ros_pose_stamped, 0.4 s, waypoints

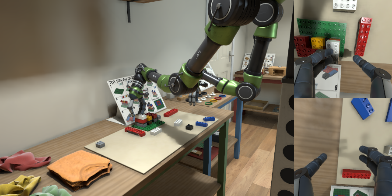R 483 -287 901, 0 1 -100, -19 98 1, 74, tips 0 -46 146, 12 45 147, -12 45 147. L 643 94 904, 0 -1 -100, 3 100 -1, 45, tips 0 32 145, 12 -30 147, -12 -31 147. Base. Camera -192 996 1317, 62 -74 -26, -77 -63 -4
right_pose: {position: {x: 0.4831, y: -0.2870, z: 0.9008}, orientation: {x: 0.094, y: -0.996, z: -0.003, w: 0.001}}
right_gripper: {position: 0.0744}
right_thumb: {thumb_x: 0.0000, thumb_y: -0.0462, thumb_z: 0.1459}
right_index: {index_x: 0.0115, index_y: 0.0453, index_z: 0.1468}
right_middle: {middle_x: -0.0115, middle_y: 0.0453, middle_z: 0.1466}
left_pose: {position: {x: 0.6425, y: 0.0942, z: 0.9044}, orientation: {x: -0.013, y: -1.000, z: 0.004, w: 0.001}}
left_gripper: {position: 0.0451}
left_thumb: {thumb_x: 0.0000, thumb_y: 0.0316, thumb_z: 0.1453}
left_index: {index_x: 0.0115, index_y: -0.0304, index_z: 0.1466}
left_middle: {middle_x: -0.0115, middle_y: -0.0309, middle_z: 0.1469}
base: {forward: 0.0000, left: 0.0000, turn_left: 0.000}

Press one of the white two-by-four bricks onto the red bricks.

right_pose: {position: {x: 0.4829, y: -0.2868, z: 0.9013}, orientation: {x: 0.092, y: -0.996, z: -0.004, w: 0.001}}
right_gripper: {position: 0.0748}
right_thumb: {thumb_x: 0.0000, thumb_y: -0.0465, thumb_z: 0.1459}
right_index: {index_x: 0.0115, index_y: 0.0459, index_z: 0.1466}
right_middle: {middle_x: -0.0115, middle_y: 0.0457, middle_z: 0.1466}
left_pose: {position: {x: 0.6413, y: 0.0957, z: 0.8784}, orientation: {x: -0.013, y: -1.000, z: 0.001, w: 0.001}}
left_gripper: {position: 0.0449}
left_thumb: {thumb_x: 0.0000, thumb_y: 0.0320, thumb_z: 0.1452}
left_index: {index_x: 0.0115, index_y: -0.0306, index_z: 0.1465}
left_middle: {middle_x: -0.0115, middle_y: -0.0311, middle_z: 0.1469}
base: {forward: -0.0005, left: -0.0004, turn_left: 0.000}
